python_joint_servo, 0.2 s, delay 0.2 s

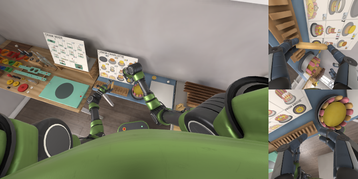R joints -21 9 105 15 -76 158, 525 -17 202, 0 0 -100, -71 -70 0, 32, tips 0 -25 145, 12 24 147, -12 24 147. L joints 15 -9 85 106 -58 70, 542 153 124, 62 -54 -57, 44 -37 82, 79, tips 0 48 145, 12 -46 146, -12 -49 146. Torso joints 770. Base. Camera 93 -7 933, 41 -6 -91, -14 -99 0
right.servo_j([-0.373, 0.149, 1.826, 0.265, -1.329, 2.756])
right.gripper.move(0.032)
right.move_thumb(0.000, -0.025, 0.145)
right.move_index(0.012, 0.024, 0.147)
right.move_middle(-0.012, 0.024, 0.147)
left.servo_j([0.259, -0.158, 1.478, 1.845, -1.018, 1.215])
left.gripper.move(0.079)
left.move_thumb(0.000, 0.048, 0.145)
left.move_index(0.012, -0.046, 0.146)
left.move_middle(-0.012, -0.049, 0.146)
torso.move(0.770)
base.move(0.000, 0.000, 0.000)

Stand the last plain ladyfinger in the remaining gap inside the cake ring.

right.servo_j([-0.384, 0.158, 1.831, 0.226, -1.325, 2.817])
right.move_thumb(0.000, -0.024, 0.146)
right.move_middle(-0.012, 0.023, 0.146)
left.servo_j([-0.046, -0.134, 1.168, 2.530, -1.396, 0.672])
left.gripper.move(0.075)
left.move_thumb(0.000, 0.047, 0.145)
left.move_index(0.012, -0.045, 0.146)
left.move_middle(-0.012, -0.047, 0.146)
